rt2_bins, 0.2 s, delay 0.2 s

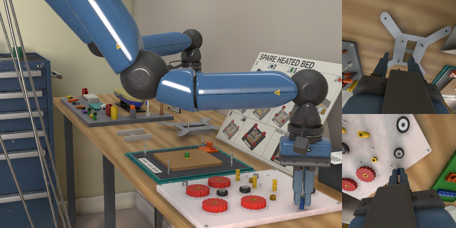R 523 -467 24, 0 0 -100, 86 -51 0, 9. L 628 307 68, 0 0 -100, -2 -100 0, 54. Base. Camera -97 -1289 405, 37 91 -20, 93 -38 0

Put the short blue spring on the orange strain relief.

0 128 132 147 128 128 126 255 128 128 128 128 128 128 109 128 128 128
